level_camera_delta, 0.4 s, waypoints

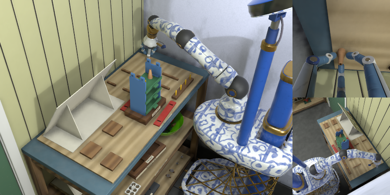R 17 1240 1792, -13 98 16, -89 -4 -46, 30, tips 0 -23 147, 20 12 146, -20 11 147. Base. Camera 1290, 0 67 75, 100 0 0

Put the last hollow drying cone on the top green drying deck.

R501500500500500500487t500508500i494497500m507496500
